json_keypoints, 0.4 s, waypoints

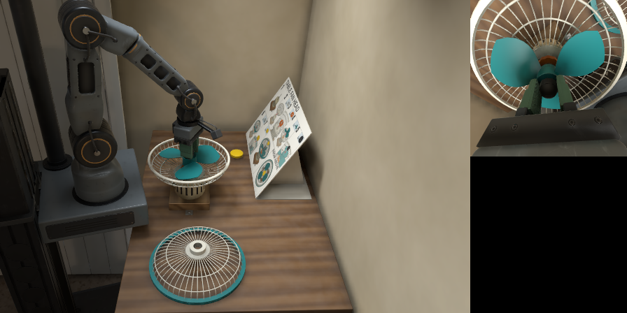R 334 33 190, 0 0 -100, -64 -77 0, 29. Base. Camera 96 -1012 901, 29 77 -56, 95 -32 5
{"arm": {"points": [333.5, 33.2, 309.7, 349.5, 51.6, 189.7, 318.3, 13.8, 189.8]}, "base": [0.0, 0.0, 0.000]}

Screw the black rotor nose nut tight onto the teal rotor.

{"arm": {"points": [332.3, 32.8, 309.8, 354.7, 30.7, 189.9, 311.4, 34.2, 189.6]}}
